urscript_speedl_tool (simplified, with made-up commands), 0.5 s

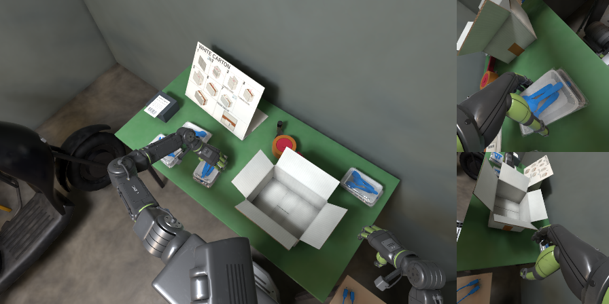R 378 1043 174, 0 100 1, -36 -1 93, 71, tips 15 4 124, 21 89 126, 4 90 125, -13 91 122, -28 92 108. L -164 1268 596, -1 99 14, -87 -8 49, 96, tips 15 15 122, 21 -101 126, 4 -103 126, -12 -99 121, -27 -98 106. Base. Camera 1311, -6 89 46, 100 7 0

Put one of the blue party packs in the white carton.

right: speedl(in_tool([0.000, 0.001, 0.000, 0.00, 0.00, 0.00]), a=5)
right: rq_move(65)
right: set_thumb([0.000, 0.000, 0.000])
right: set_index([0.000, 0.000, 0.000])
right: set_middle([0.000, 0.000, 0.000])
right: set_ring([0.000, 0.000, 0.000])
right: set_little([0.000, 0.000, 0.000])
left: speedl(in_tool([-0.008, 0.005, -0.053, 0.00, 0.00, 0.00]), a=5)
left: rq_move(26)
left: set_thumb([0.000, 0.000, -0.001])
left: set_index([-0.002, -0.001, -0.001])
left: set_middle([0.000, 0.000, 0.000])
left: set_ring([0.000, 0.000, 0.000])
left: set_little([0.000, 0.000, 0.000])
set_base([0.000, 0.000, 0.000])
